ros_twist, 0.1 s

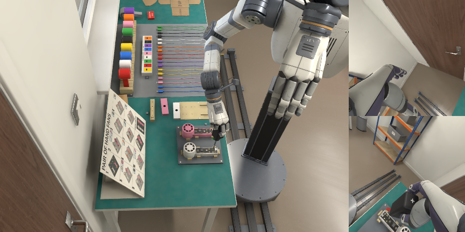R 317 -218 235, -3 5 -100, 75 66 1, 36, tips 10 21 124, 24 70 125, 7 73 125, -10 42 56, -22 42 51. L 598 -68 831, 0 0 -100, -100 0 0, 96, tips 15 12 123, 21 -106 124, 4 -106 125, -13 -107 122, -28 -104 102. Base. Camera 1110 -102 1342, -55 -23 -80, -41 91 2

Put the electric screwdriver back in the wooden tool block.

right_twist: {linear: {x: -0.017, y: -0.229, z: 0.059}, angular: {x: -0.02, y: -0.02, z: -0.14}}
right_gripper: {position: 0.021}
right_thumb: {thumb_x: 0.000, thumb_y: 0.000, thumb_z: 0.000}
right_index: {index_x: 0.000, index_y: 0.000, index_z: 0.000}
right_middle: {middle_x: 0.000, middle_y: 0.000, middle_z: 0.000}
right_ring: {ring_x: 0.000, ring_y: 0.000, ring_z: 0.000}
right_little: {little_x: 0.000, little_y: 0.000, little_z: 0.000}
left_twist: {linear: {x: 0.000, y: 0.000, z: 0.000}, angular: {x: 0.00, y: 0.00, z: 0.00}}
left_gripper: {position: 0.096}
left_thumb: {thumb_x: 0.000, thumb_y: 0.000, thumb_z: 0.000}
left_index: {index_x: 0.000, index_y: 0.000, index_z: 0.000}
left_middle: {middle_x: 0.000, middle_y: 0.000, middle_z: 0.000}
left_ring: {ring_x: 0.000, ring_y: 0.000, ring_z: 0.000}
left_little: {little_x: 0.000, little_y: 0.000, little_z: 0.000}
cmd_vel: {linear: {x: 0.000, y: 0.000}, angular: {z: 0.00}}
